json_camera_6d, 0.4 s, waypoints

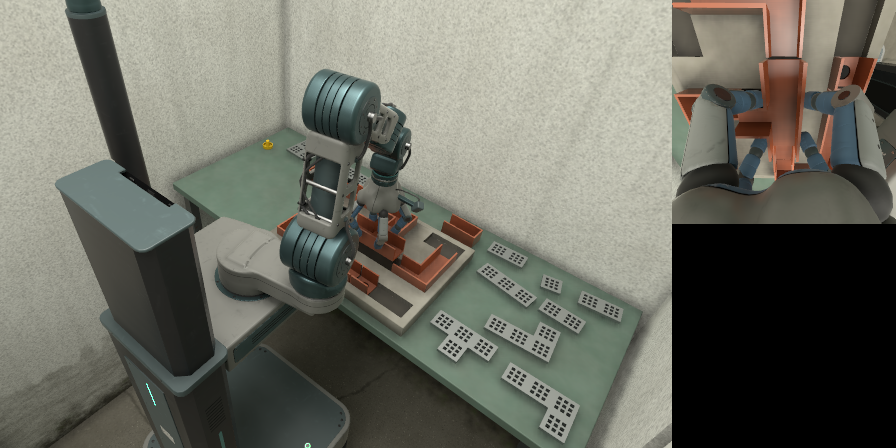R 99 18 1130, -6 75 66, -100 1 -10, 68, tips 0 -44 157, 42 0 157, 0 42 157, -44 0 157. Base. Camera 857, 6 -75 -66
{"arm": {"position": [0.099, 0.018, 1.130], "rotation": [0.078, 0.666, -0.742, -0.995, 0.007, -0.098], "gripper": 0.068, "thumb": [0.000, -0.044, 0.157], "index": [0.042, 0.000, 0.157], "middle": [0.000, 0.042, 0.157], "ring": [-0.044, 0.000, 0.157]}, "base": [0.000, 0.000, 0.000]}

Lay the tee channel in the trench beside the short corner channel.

{"arm": {"position": [0.098, 0.030, 1.139], "rotation": [0.077, 0.670, -0.739, -0.995, 0.006, -0.098], "gripper": 0.053, "thumb": [0.000, -0.026, 0.152], "index": [0.018, -0.003, 0.149], "middle": [-0.004, 0.015, 0.147], "ring": [-0.014, -0.003, 0.146]}, "base": [0.000, 0.000, 0.000]}
